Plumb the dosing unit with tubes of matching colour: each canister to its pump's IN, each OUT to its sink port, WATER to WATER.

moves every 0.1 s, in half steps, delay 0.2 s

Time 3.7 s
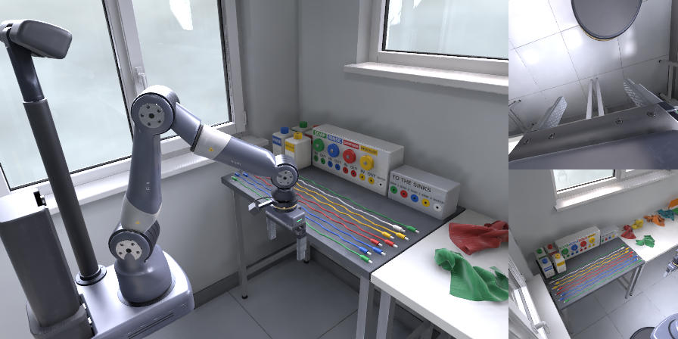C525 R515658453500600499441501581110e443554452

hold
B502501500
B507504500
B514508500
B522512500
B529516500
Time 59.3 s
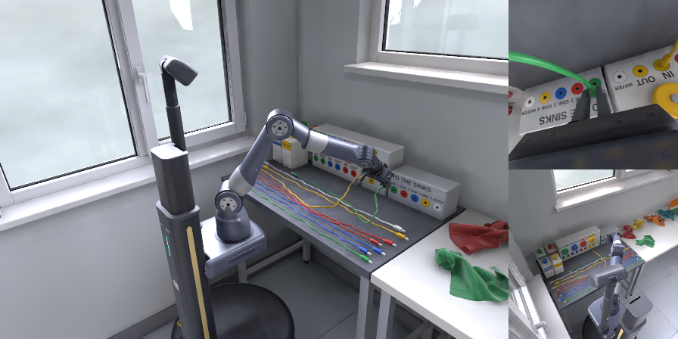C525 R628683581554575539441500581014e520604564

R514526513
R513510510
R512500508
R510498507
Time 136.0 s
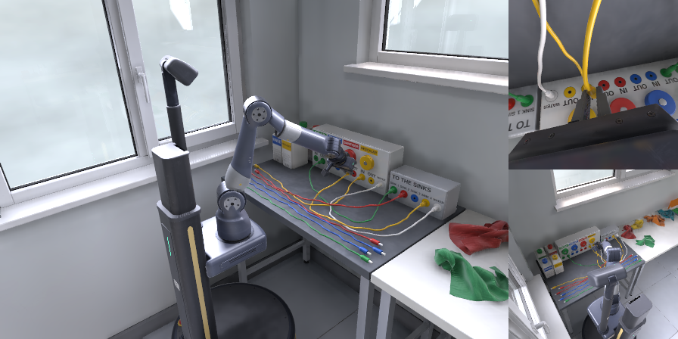C525 R599681611547574548429499570014e500593573

R517496486500510500500
R508498493500504500500
hold
hold
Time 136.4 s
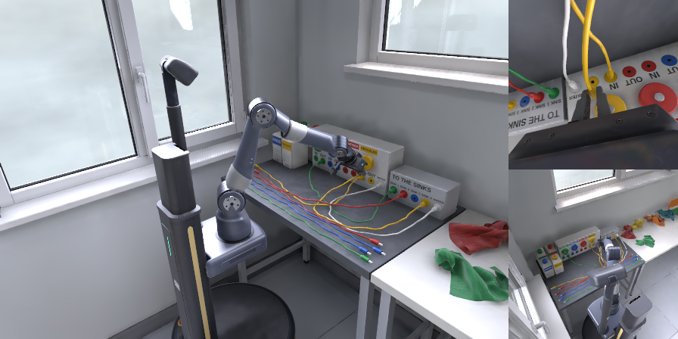C525 R609679604554574539441500581014e504594573

R498500499500500500500
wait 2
R502508501
R506518505
R513534510
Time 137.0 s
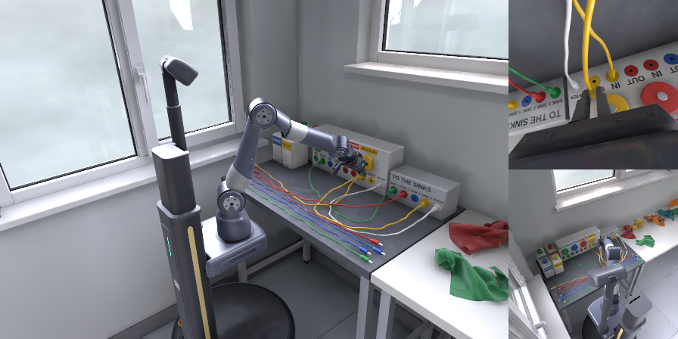C525 R609679603554574539442500581014e504594573

R516546512
R518548513
R518542513501502498500
R515526511
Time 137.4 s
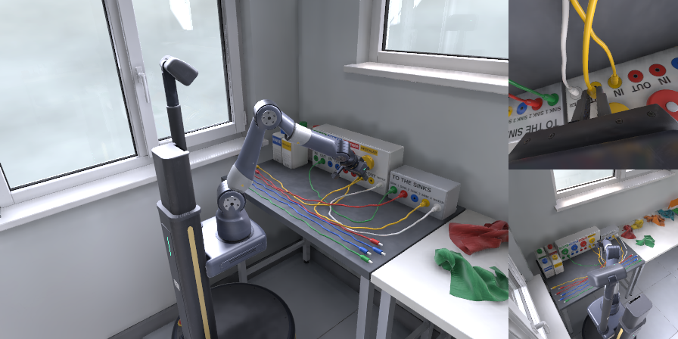C525 R612686605554574539442500581014e509597574

R513512510
R512502508
R512498508
R506498505
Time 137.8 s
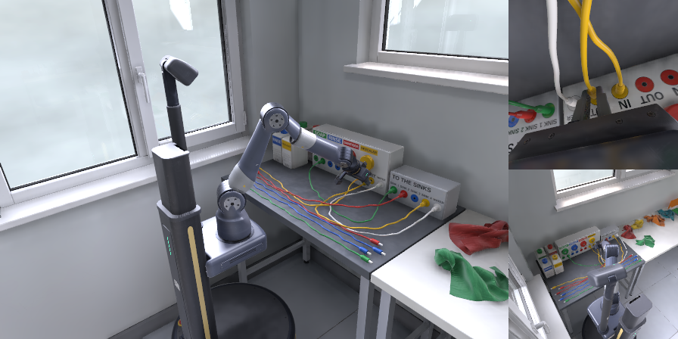C525 R616693608555574539442500582014e515600575

R507498503
hold
hold
R504498502501500498500
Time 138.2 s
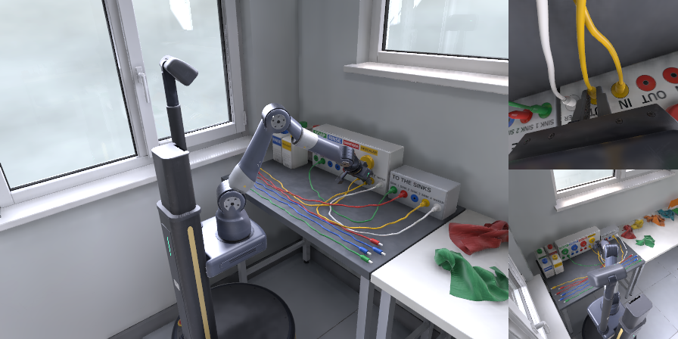C525 R617693609555574539442500582014e516601576

hold
hold
R507498503
R512498508
